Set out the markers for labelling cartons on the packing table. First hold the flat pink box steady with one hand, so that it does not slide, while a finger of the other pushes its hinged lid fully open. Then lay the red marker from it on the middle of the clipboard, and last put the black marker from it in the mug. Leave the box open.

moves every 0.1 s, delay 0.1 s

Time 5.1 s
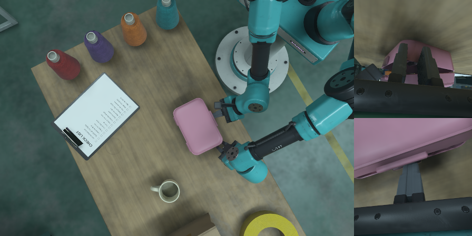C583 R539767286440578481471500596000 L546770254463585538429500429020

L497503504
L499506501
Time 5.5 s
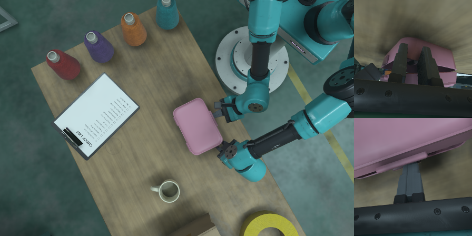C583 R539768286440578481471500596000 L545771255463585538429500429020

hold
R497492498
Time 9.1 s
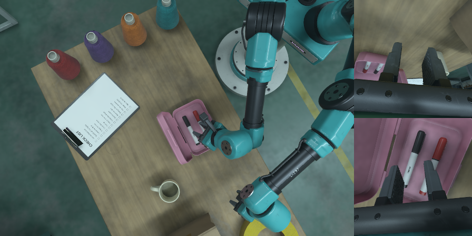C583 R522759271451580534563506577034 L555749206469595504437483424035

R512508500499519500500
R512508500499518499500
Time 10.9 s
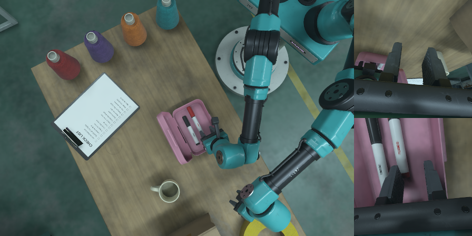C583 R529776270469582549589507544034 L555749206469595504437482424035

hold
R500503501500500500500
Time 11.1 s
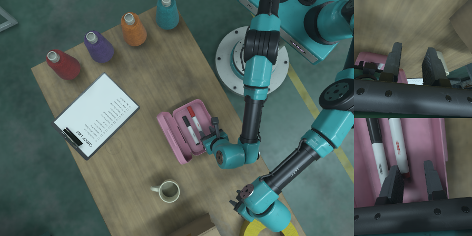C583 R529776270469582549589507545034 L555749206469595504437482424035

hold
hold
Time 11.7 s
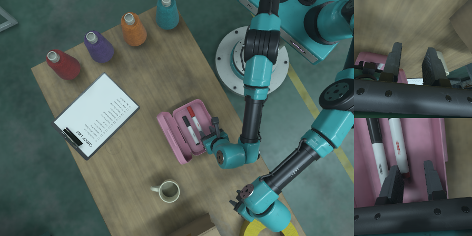C583 R530776270468582548589508545034 L555749206469595504437482424035

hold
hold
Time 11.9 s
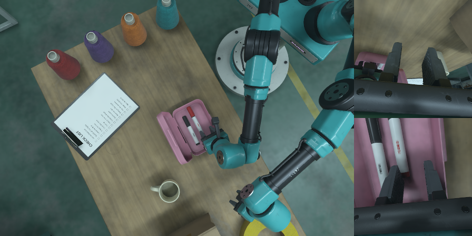C583 R530776270469582549589507545034 L555749206469595504437482424035

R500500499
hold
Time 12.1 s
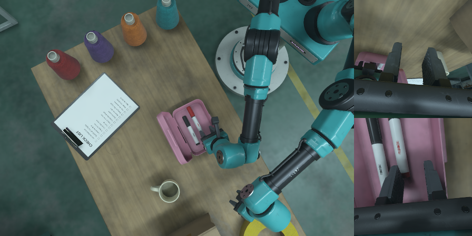C583 R530776270469582549589507545034 L555749206469595504437482424035

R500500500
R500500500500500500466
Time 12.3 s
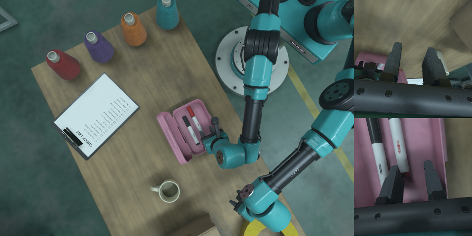C583 R530776270469582549589507545034 L555749206469595504437482424035

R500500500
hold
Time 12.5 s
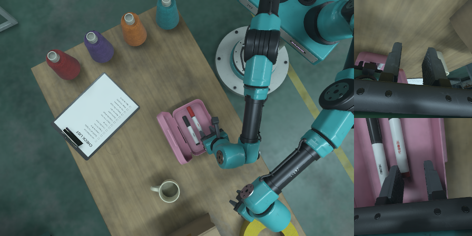C583 R529776270469582549589507545034 L555749206469595504437482424035

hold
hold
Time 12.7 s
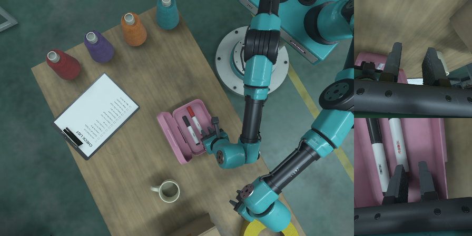C583 R530776270469582549589507545015 L555749206469595504437482424035

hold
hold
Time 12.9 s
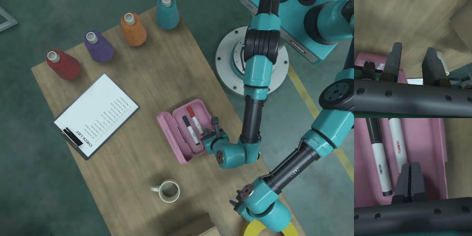C583 R530776270469582549589507545000 L555749206469595504437482424035

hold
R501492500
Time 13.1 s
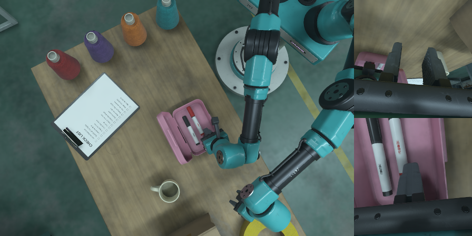C583 R530776270469582549589507545000 L555749206469595504437482424035

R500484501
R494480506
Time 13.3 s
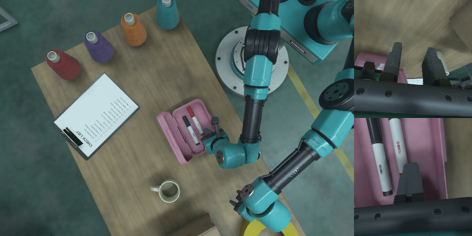C583 R530775270469582549589507545000 L555749206469595504437482424035

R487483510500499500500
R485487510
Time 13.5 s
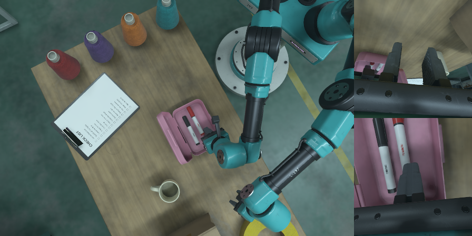C583 R529770271469582548589507545000 L555749206469595504437482424035

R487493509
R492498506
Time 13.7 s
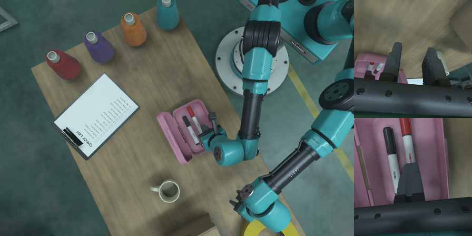C583 R525767273468582548589508546000 L555749206469595504437482424035

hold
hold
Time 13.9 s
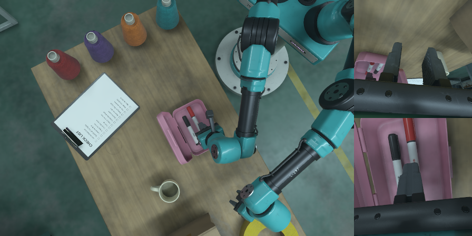C583 R523766275468582548589507546000 L555749206469595504437482424035

hold
R501503500500500500529
R502507500
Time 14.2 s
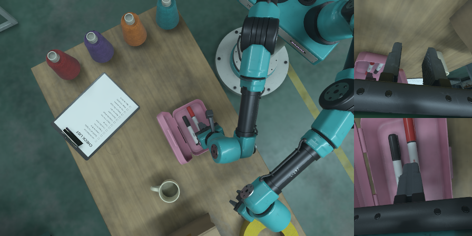C583 R523767275468582548589507546000 L555749206469595504437482424035

R501510500
R500510500
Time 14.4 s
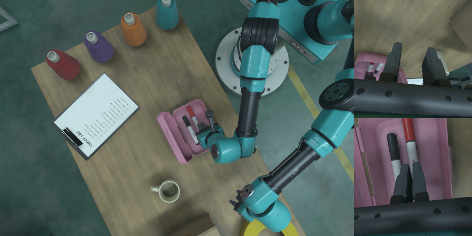C583 R524769275468582548589507546014 L555749206469595504437482424035

R499510500
R499510499
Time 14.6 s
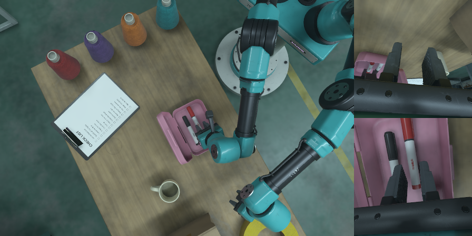C583 R524770275468582548589507546027 L555749206469595504437482424035

R500510499
R500510500
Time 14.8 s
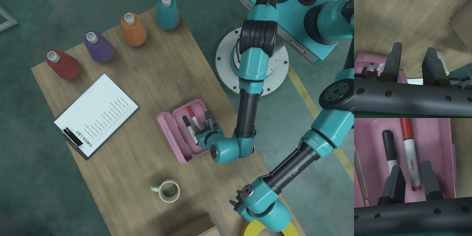C583 R523773275468582548589507546029 L555749206469595504437482424035

R499509500
R499507500
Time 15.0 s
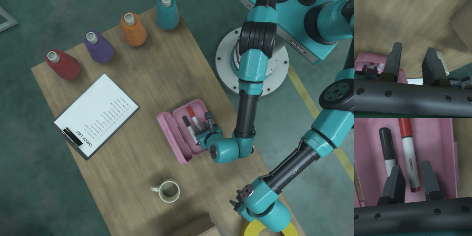C583 R523775275468582548589507546029 L555749206469595504437482424035

R500504500
hold
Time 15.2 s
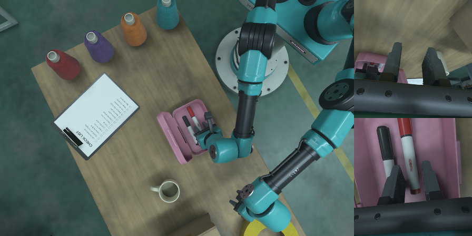C583 R523776275468582548589507546029 L555749206469595504437482424035

hold
hold
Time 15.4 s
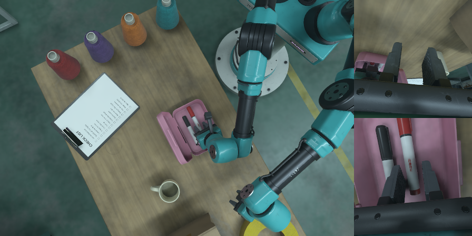C583 R523777275468582548589507546029 L555749206469595504437482424035

R500500500500500500471
hold
hold
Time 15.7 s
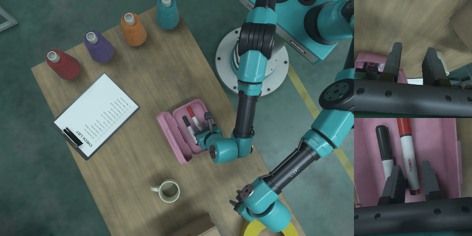C583 R523777275468582548589507546024 L555749206469595504437482424035

hold
hold
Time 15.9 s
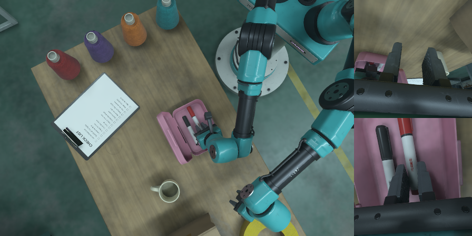C583 R523777275468582548589507546016 L555749206469595504437482424035

hold
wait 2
R500491500 L495502507500501499500
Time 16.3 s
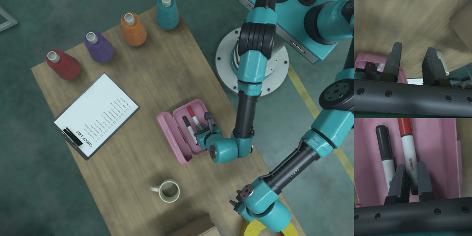C583 R523777275468582548589507546016 L555749206469595504437482424035

R501481500 L490504515500503499500
R500470502 L485506523501504499500
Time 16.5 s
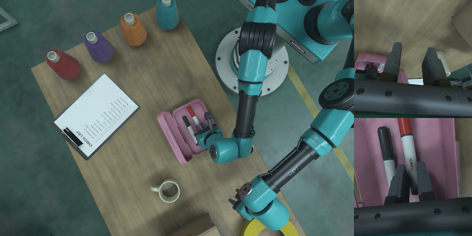C583 R523774275468582548589507546016 L554749209470595504436483425035

R497465506501498500500 L482508528502505498500
R483472518501492500500 L477510535502507497500
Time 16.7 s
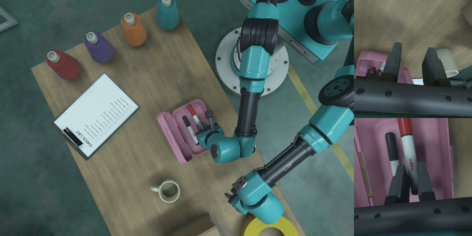C583 R523767275468582548588508546016 L551751214471595506434484427035

R469484529501485500500 L474512539502508497500
R461493535501483499500 L473512541503507497500
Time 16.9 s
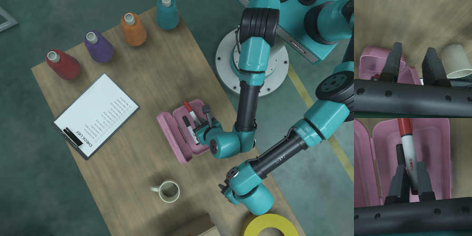C583 R516761282463581545582507556016 L544754224474596510428487432035

R460495536501482499500 L473512542503507497500
R461496535500482499500 L474511540502508497500
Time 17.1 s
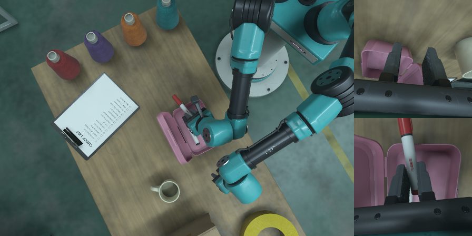C583 R509761288459581541576506565016 L539756231476596513425490434035

R461496534500482500500 L474511540502508497500
R459497533501482500500 L473512541503508497500
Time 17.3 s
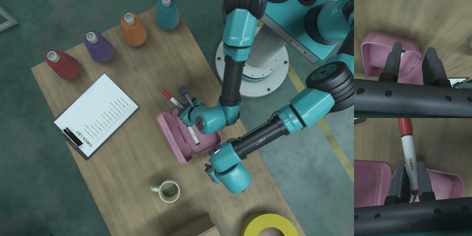C583 R501760296454581535566506575016 L533758240479597515421493439035

R459498529501482500500 L474512540503508497500
R459499524501482500500 L478510535502507497500
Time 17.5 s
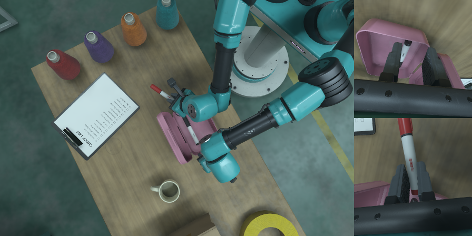C583 R492759303449581529555505583016 L527761249482597519418496444035

R458500519501482500500 L481508529502505498500
R458501513500481500500 L485506521502504499500
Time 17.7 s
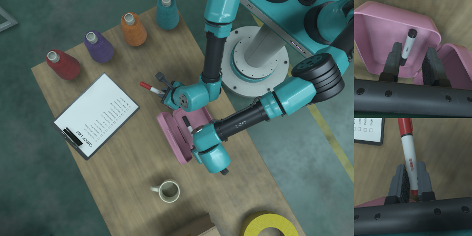C583 R483759308446581523543504590016 L523763256486597521415498448035

R457502508500481500500 L490505516501503499500
R457503502501482500500 L495503509
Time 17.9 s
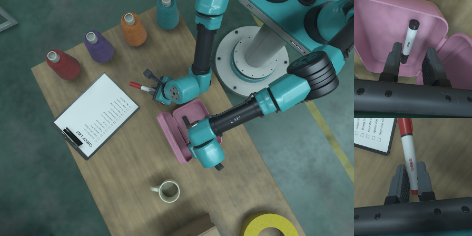C583 R473759310443581515530504595016 L520764260487597522413500450035

R457504497501482500500
R457505491501481500500
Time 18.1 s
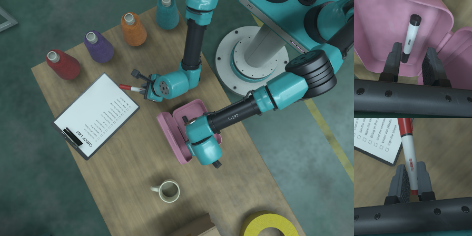C583 R464760310442581508516502599016 L519765262487597522413500451035

R455507487500481500500
R455508482500482500500
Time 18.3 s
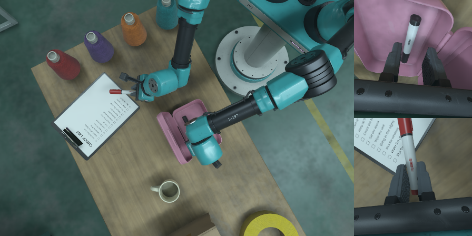C583 R454762308442581500502502600016 L519765262487597522413500450035

R455508478500482500500
R456508476501482500500
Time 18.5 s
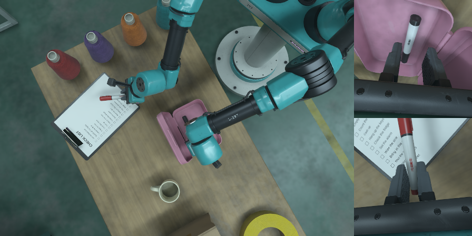C583 R442764303443582490484501599016 L519765262487597522413500450035

R456508477501482500500
R460507478500483500500
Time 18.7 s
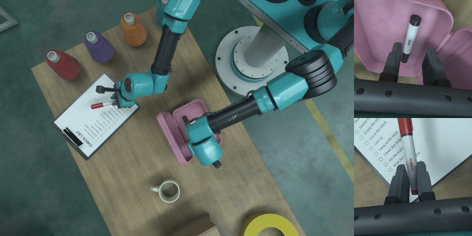C583 R435765299445582485474500597016 L519765262487597522413500450035

R466506482500486500500
R475505486500490500500
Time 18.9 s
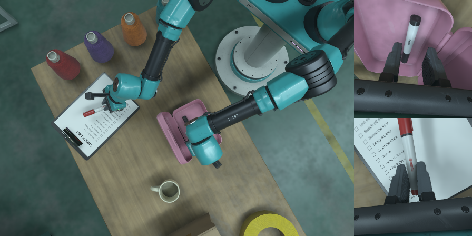C583 R426767295447582478463500593016 L519765262487597522413500450035

R484503489500493500500
R492501494
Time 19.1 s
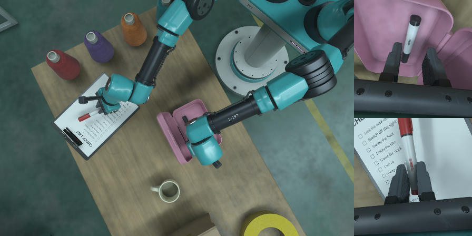C583 R421768292449582475456500590016 L519765262487597522413500450035

hold
R500501499500500500500
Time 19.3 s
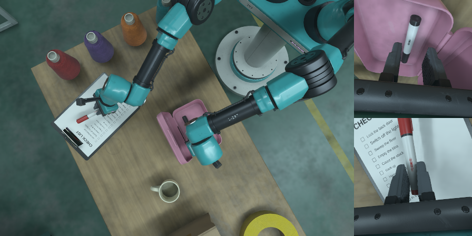C583 R420768292449582474455500589016 L519765262487597522413500450035

hold
hold
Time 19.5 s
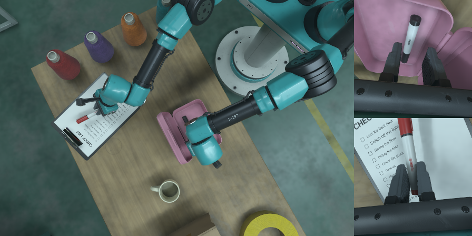C583 R420768291449582474455500589016 L519765262487597522413500450035

R500506500
R500513500
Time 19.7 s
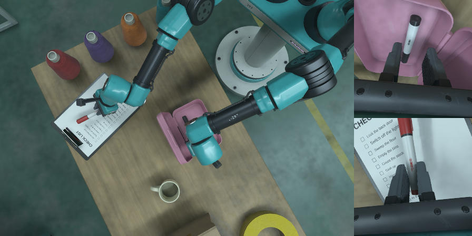C583 R420768291449582474455500589016 L519765262487597522413500450035

R500516499
R500515499
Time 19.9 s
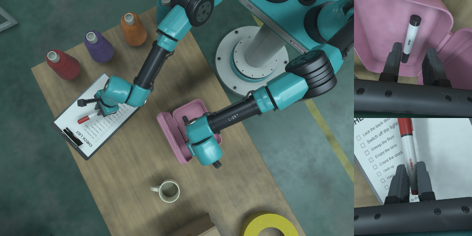C583 R420772291449582474455500589016 L519765262487597522413500450035

R500513500
R499509500
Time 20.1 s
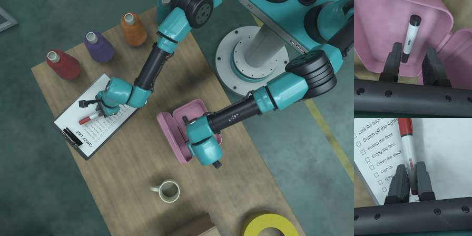C583 R420775291449582474455500589016 L519765262487597522413500450035

R500505500
hold
